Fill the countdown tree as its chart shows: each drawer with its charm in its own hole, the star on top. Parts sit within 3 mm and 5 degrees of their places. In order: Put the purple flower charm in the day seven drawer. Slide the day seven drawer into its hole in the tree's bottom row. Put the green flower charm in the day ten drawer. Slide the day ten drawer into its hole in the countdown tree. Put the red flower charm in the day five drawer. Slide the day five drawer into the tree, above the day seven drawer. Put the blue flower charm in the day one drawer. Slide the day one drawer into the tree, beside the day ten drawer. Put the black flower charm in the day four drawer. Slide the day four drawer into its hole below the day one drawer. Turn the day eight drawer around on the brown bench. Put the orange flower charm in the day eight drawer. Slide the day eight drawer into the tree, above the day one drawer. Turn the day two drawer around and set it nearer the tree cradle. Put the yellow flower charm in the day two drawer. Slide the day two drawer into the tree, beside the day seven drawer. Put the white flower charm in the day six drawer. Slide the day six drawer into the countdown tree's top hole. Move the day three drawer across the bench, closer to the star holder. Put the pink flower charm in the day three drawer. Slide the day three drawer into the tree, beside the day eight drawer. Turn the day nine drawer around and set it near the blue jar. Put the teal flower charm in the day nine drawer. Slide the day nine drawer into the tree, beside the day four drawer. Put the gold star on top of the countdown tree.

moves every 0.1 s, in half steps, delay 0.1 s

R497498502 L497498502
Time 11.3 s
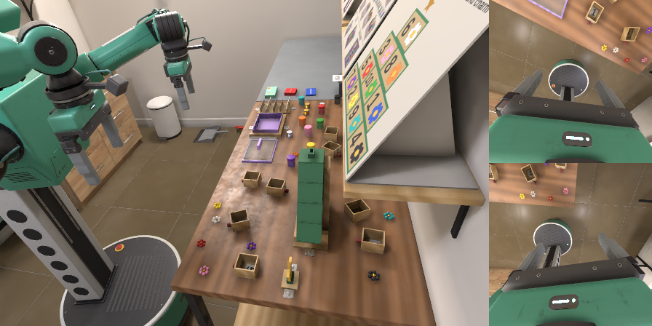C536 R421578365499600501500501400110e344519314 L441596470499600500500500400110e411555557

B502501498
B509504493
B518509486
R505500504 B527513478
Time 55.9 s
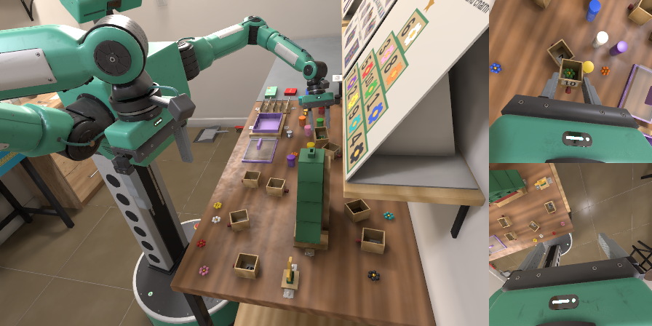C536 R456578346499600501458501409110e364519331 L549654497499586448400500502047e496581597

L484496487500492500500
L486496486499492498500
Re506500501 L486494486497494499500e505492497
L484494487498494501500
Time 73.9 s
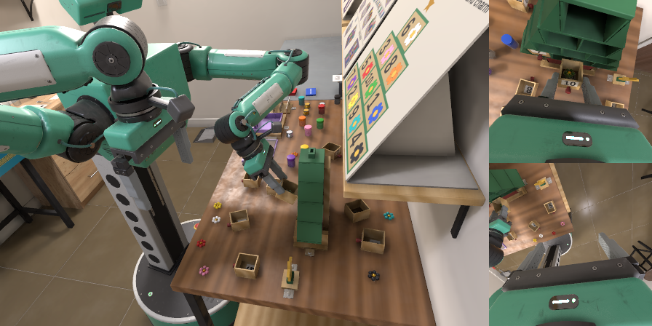C536 R456578345499600501458501409110e364520331 L506640407552584487478499402047e525589493

L503504501499496491500
L506502501499498496500
L508502502
L510502501
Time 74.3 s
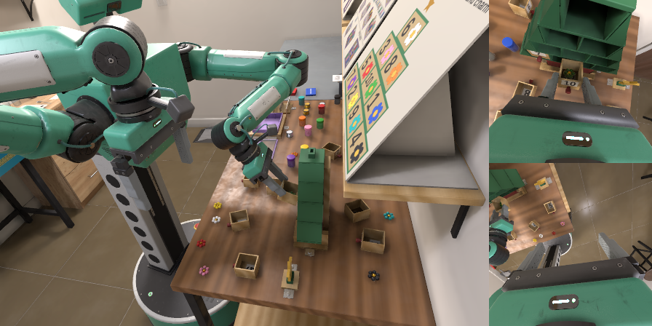C536 R456578345499600501458501409110e364520331 L507641407558581488480499402047e525590491

L499498503500500500500
hold
hold
hold
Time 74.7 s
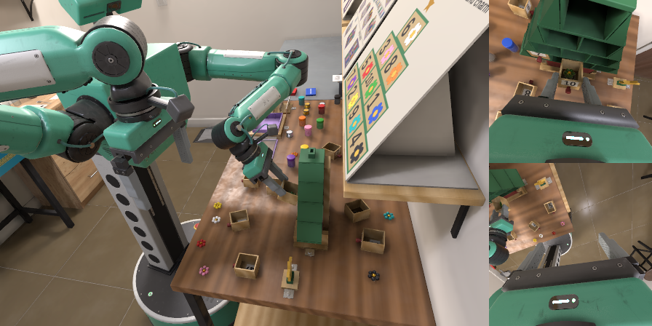C536 R456578345499600501458501409110e364520331 L507641407557581488479500402047e525590492

hold
hold
hold
L495498503
L492498506
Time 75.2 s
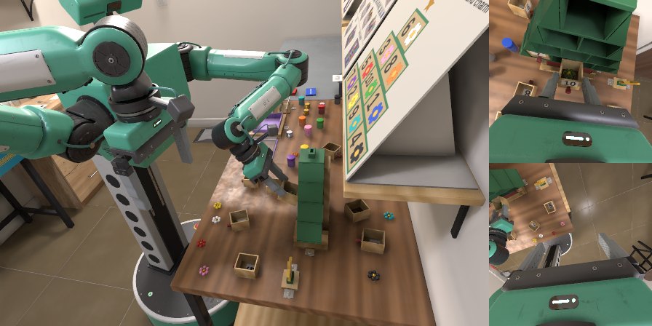C536 R456578345499600501458501409110e364520331 L507641407557581488479500402047e525590492

L492496503501500504500
L497494502502500511500
L499494503503500512500
L499494503502500511500
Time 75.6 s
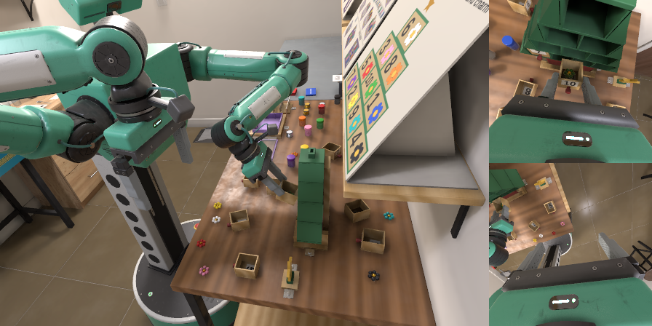C536 R456578345499600501458501409110e364520331 L506641407555583488480500402047e525590492

L499496503500500507500
hold
L498498504
hold
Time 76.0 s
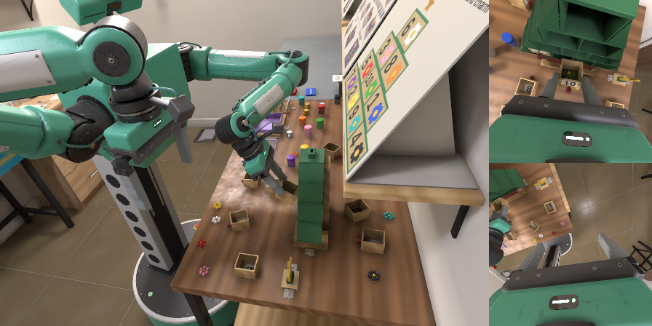C536 R456578345499600501458501409110e364520331 L506640407550586489480499402047e525590493

hold
hold
L501500502501498497500
L502502503500498493500
L501504504498498489500
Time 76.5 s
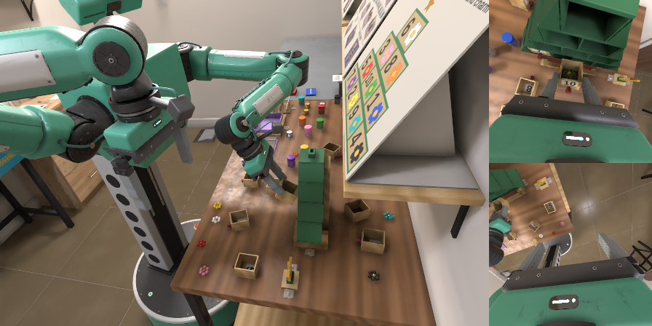C536 R456578345499600501458501409110e364520331 L506640407550586489480500402047e525590493

L501504504497498488500
L502504503496498491500
L506504501
L507502500
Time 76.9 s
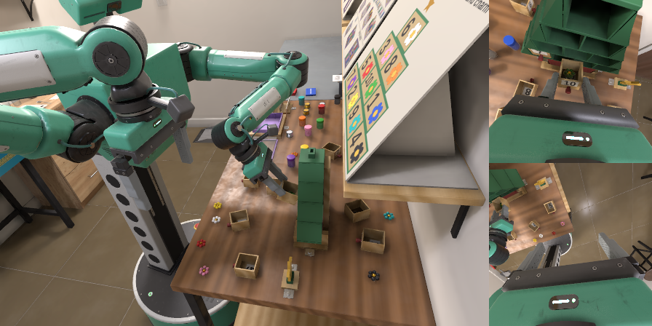C536 R456578345499600501458501409110e364520331 L507642407557581489482499402047e525591492

L510500501
L512500499500500500500
L499498503
hold
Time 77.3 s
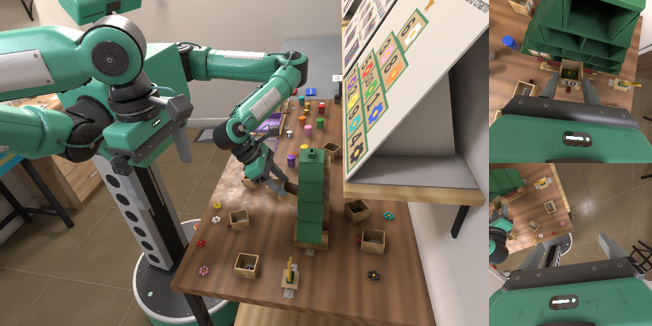C536 R455578345500600501458501409110e364520331 L507642407556582489481499402047e525591492

hold
hold
hold
hold
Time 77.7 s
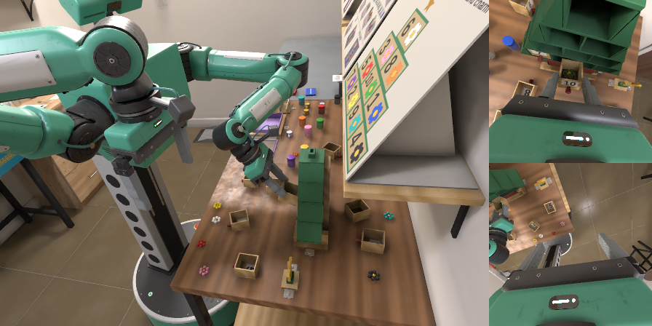C536 R456578345499600501458501409110e364520331 L507642407557581489482499402047e525591492

L495498503
L491498504500500500500
L491496504501500504500
L495492503502500511500
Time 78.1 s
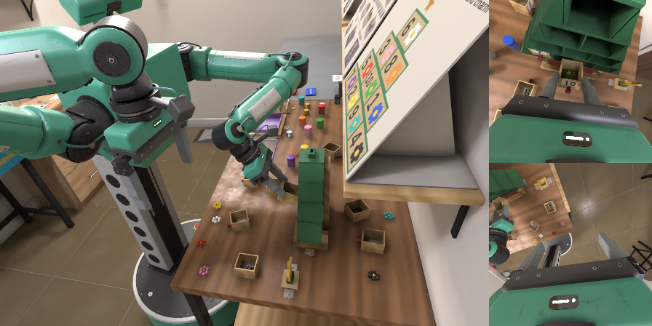C536 R456578345499600501458501409110e364520331 L507642407557581489482499402047e525591492

L498492504502500513500
L499492503501500512500
L499494503
L499496503501500502500
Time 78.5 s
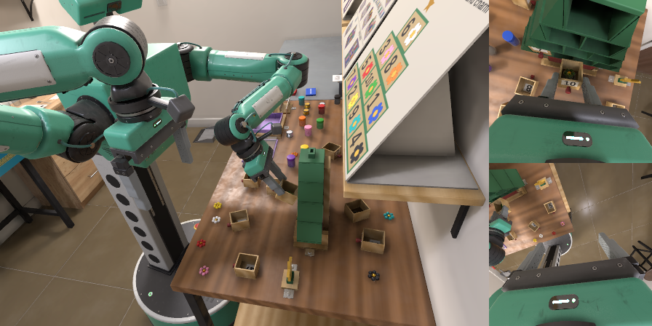C536 R456578345499600501458501409110e364520331 L506641407551586490482499402047e525592493

hold
hold
hold
L499500503498500497500
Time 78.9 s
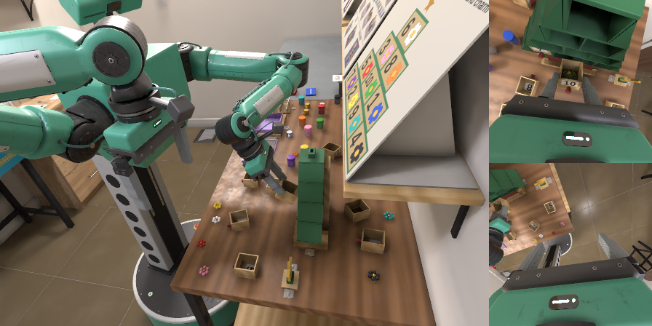C536 R456578345499600501458501409110e364520331 L506640407549586490482499402047e525592493

L500502500497500492500
L500504500497500488500
L500502500497500485500
L503502501498500489500
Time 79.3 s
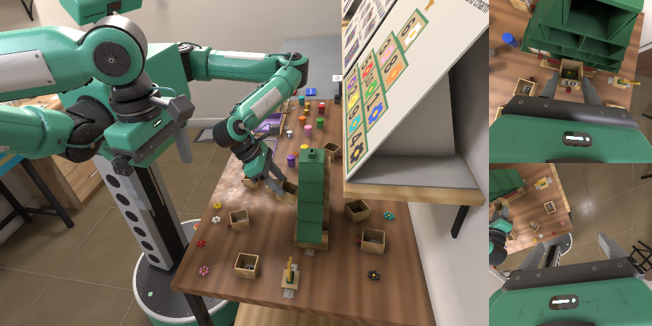C536 R456578345499600501458501409110e364520331 L506641407555583489482499402047e525592492

L506502501499500496500
L507502500
L509502499
L512500499501500502500e502492503
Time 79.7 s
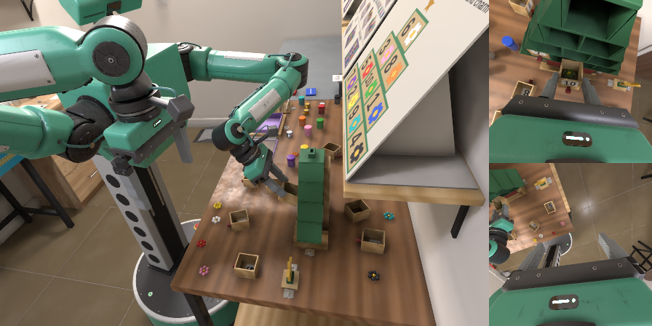C536 R456578345499600501458501409110e364520331 L507642407558581489482499402047e524592491

L499498503500500500500
hold
hold
hold
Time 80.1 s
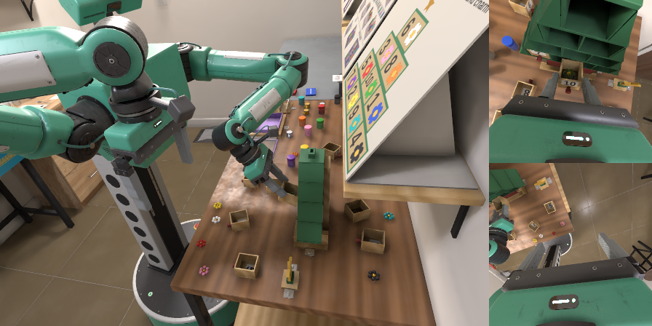C536 R456578345499600501458501409110e364520331 L507642407557581489482499402047e525591491

hold
hold
L495498503
L491498504
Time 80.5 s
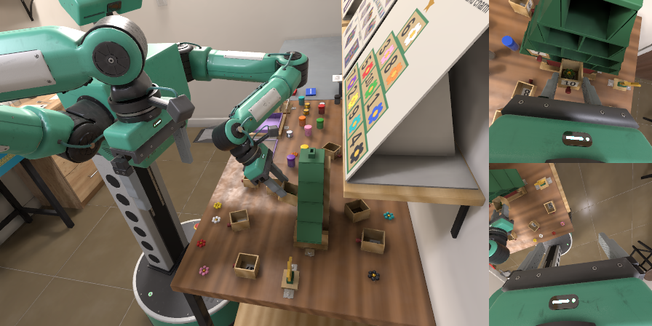C536 R456578345499600501458501409110e364520331 L507642407557581489482499402047e525591491

L491496504501500504500
L495494503502500511500
L499492503502500513500
L499492503502500511500
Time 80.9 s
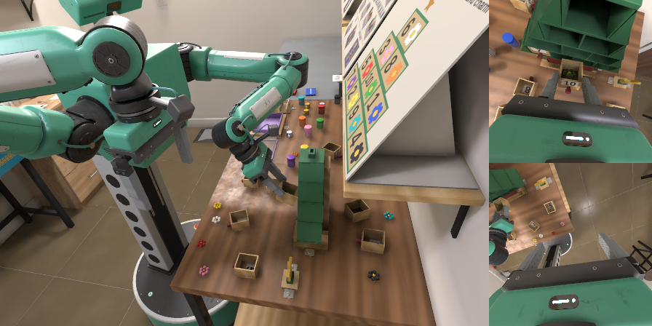C536 R456578345499600501458501409110e364520331 L506641407554583489482499402047e525591492

L499494503502500506500
hold
hold
hold
hold
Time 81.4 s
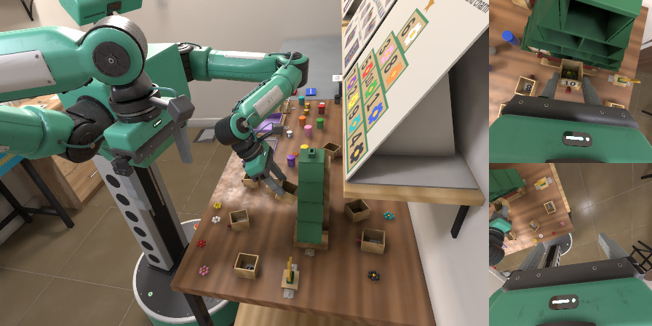C536 R456578345499600501458501409110e364520331 L506641407550586490482500402047e525591492

L486498504
L471502507
L456514510e492506481
L448530513501500494500e491492472
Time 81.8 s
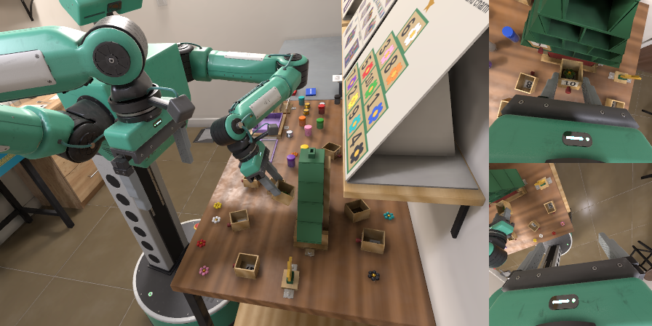C536 R456578345499600501458501409110e364520331 L502641408550586490482499402047e524592491

L448548513497502481500e485498459
L456558513492504467500e477494443
L469554511490506456500e468486430
L483538507490506452500e465492429
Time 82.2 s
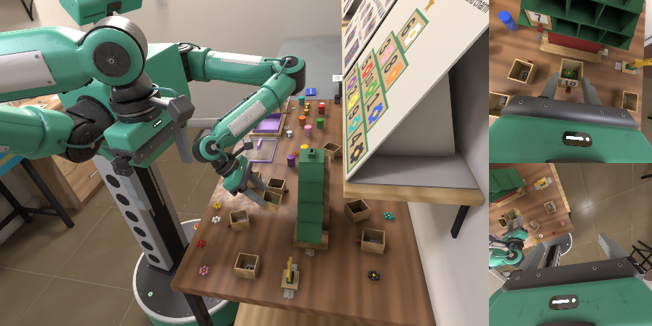C536 R456578345499600501458501409110e364520331 L492653410565575487480500402047e521591482

L491528504491506461500e472504447
L497524502493504476500
L499530503497502488500
L498542504
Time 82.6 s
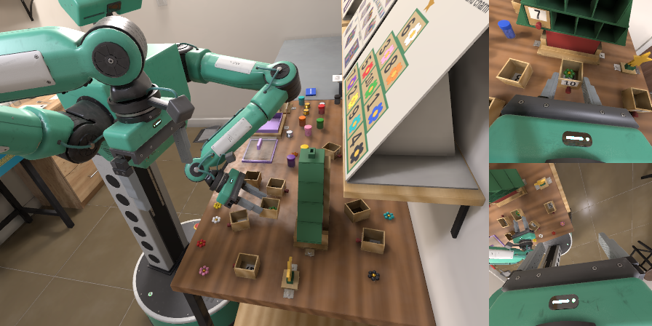C536 R456578345499600501458501409110e364520331 L490659410581555480476500403047e515591471

L499534503
L498520501
L498508501
L499502503500500500513
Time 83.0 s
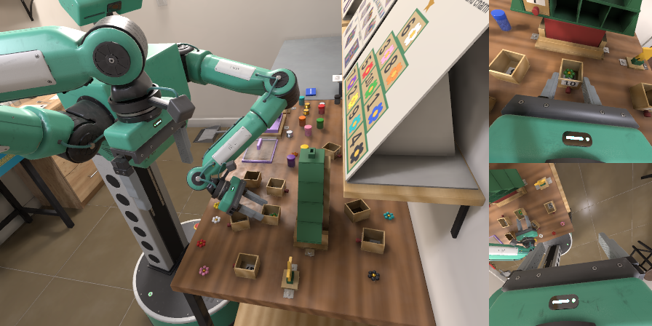C536 R456578345499600501458501409110e364520331 L490666410582554480476500403047e514596470

L499502503
hold
hold
hold
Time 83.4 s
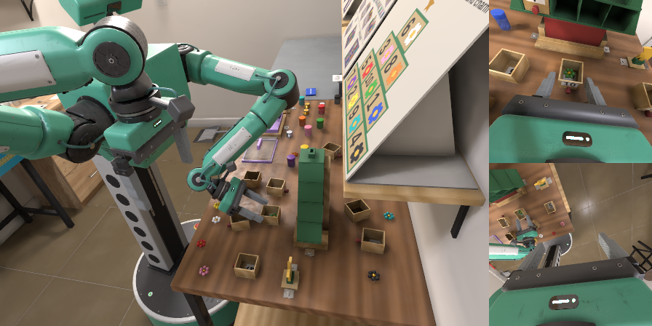C536 R456578345499600501458501409110e364520331 L491666410582554480476500403060e514597470

hold
L499480503e503484501
L498464501499500503500e507470503
L497462499500506507500
L497470499502514511464
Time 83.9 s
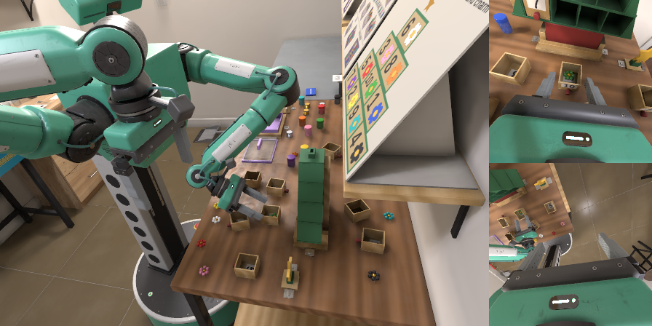C536 R456578345499600501458501409110e364520331 L490663410581555480476500403060e514594470

L499484498509530521500
L498494494514544532500
L498500494519552536500e540450579
L498504497523554535500
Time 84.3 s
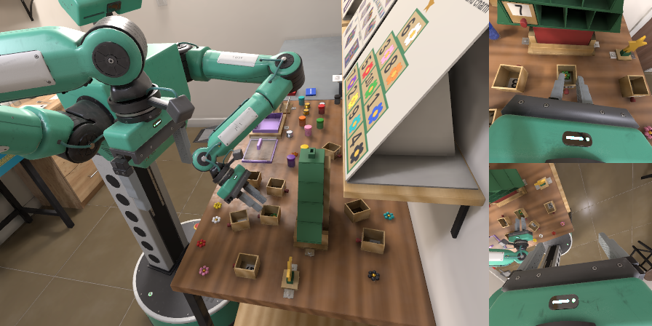C536 R456578345499600501458501409110e364520331 L490659409569565470460500408024e520586480

L498504497528556532500
L497504499530556531500
L500502500533554528500
L501500502535554524500
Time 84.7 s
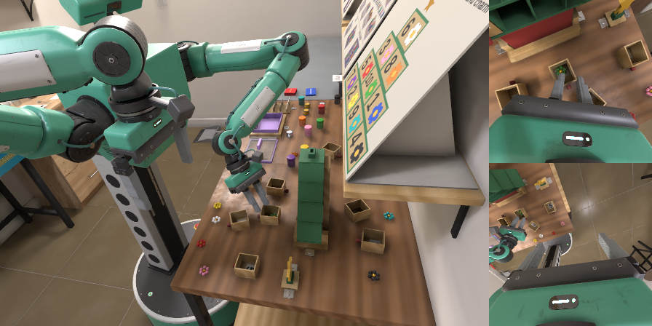C536 R456578345499600501458501409110e364520331 L490660407532588463423501436024e526576494

L502498503537554519500
L506498506539554515500
L509498506543554510500
L512498507542554506500
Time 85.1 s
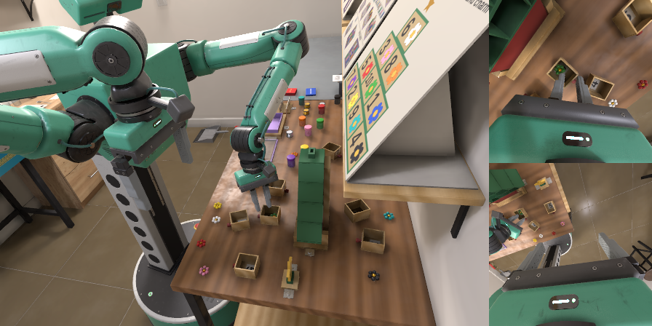C536 R456578345499600501458501409110e364520331 L490660408506598482404500472024e525569494

L512498507542554501500
L514498507539550498500
L513498506529538497500
L508500504519524497500
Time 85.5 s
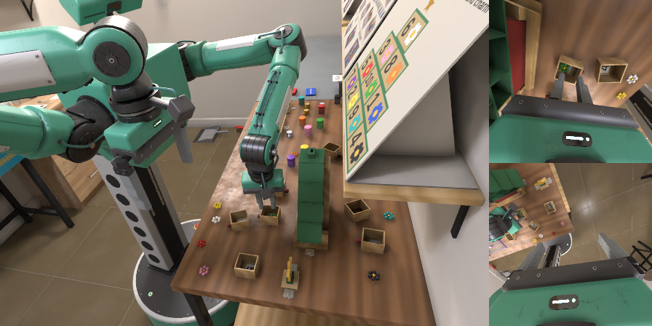C536 R456578345499600501458501409110e364520331 L493660408501600509400500508024e521569483

L503500505
L502500503502504499500
L501498502
hold
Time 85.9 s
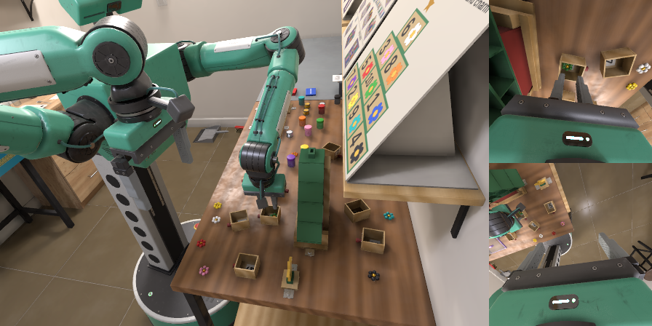C536 R456578345499600501458501409110e364520331 L494660409504598521403499523024e519569479

hold
hold
hold
hold
L499502503e498496497
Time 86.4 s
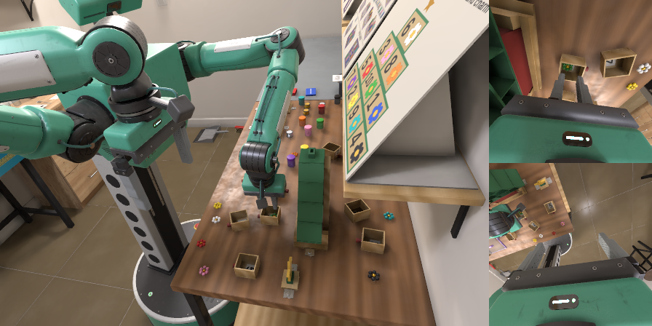C536 R456578345499600501458501409110e364520331 L494660409505598521403500524024e519569478

L498506504
L498508501499500498500
L498510501
L498508501
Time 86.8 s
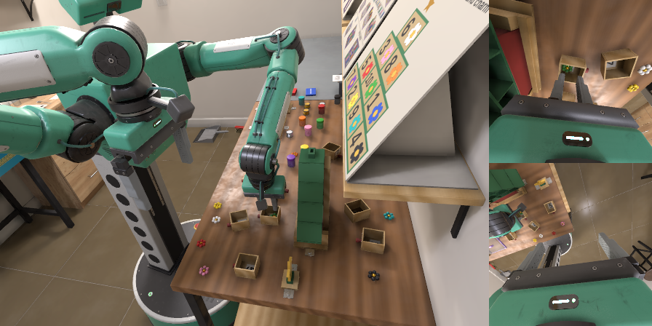C536 R456578345499600501458501409110e364520331 L494662409505598520403500524024e519569478

L497508502
L498508504
L499508503
L499508503
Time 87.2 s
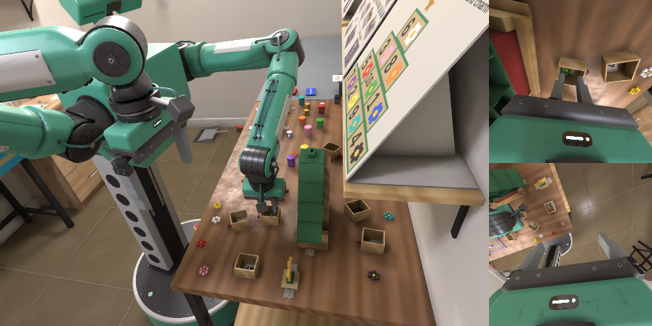C536 R456578345499600501458501409110e364520331 L494664409505598520403500524024e518570477

L498510501
L498510501
L499508503
L499506503
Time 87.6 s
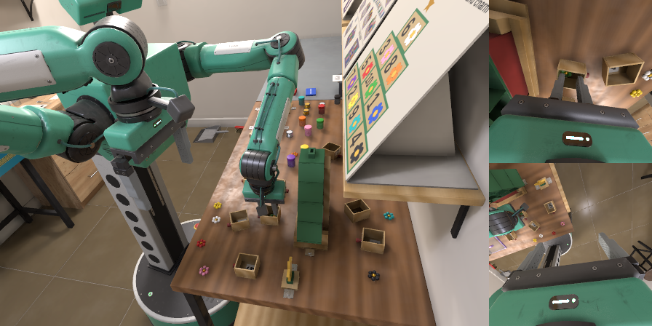C536 R456578345499600501458501409110e364520331 L494666409505598520403500524024e518572477

L499508503
L498508501
L498508501
L499504503
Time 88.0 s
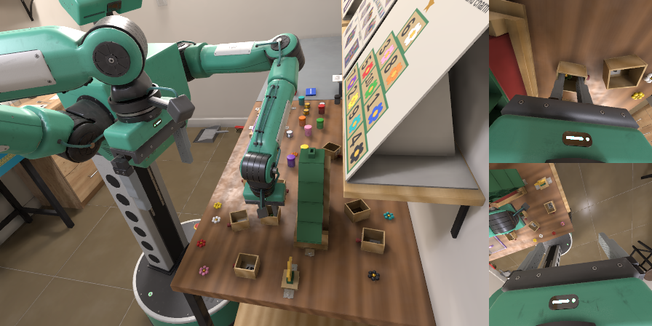C536 R456578345499600501458501409110e364520331 L494668408505598520403500524024e518573476

hold
hold
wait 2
L499498503500502500476
hold
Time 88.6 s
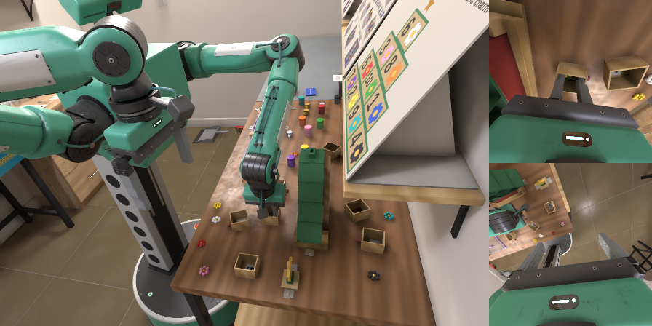C536 R456578345499600501458501409110e364520331 L494669409505598520403500524024e518574476

hold
hold
L501498502
L509498503500496500500
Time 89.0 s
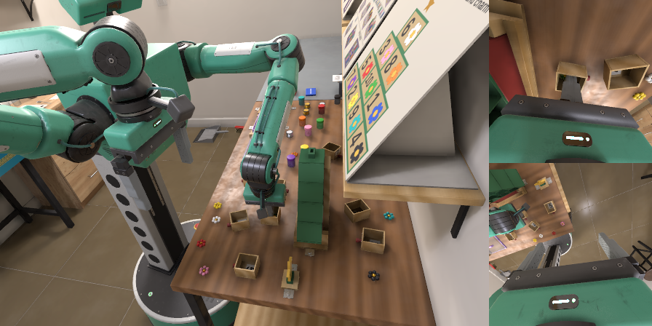C536 R456578345499600501458501409110e364520331 L494669409505598520403500524000e518574476

L516500506500494500500
L512500507
hold
hold
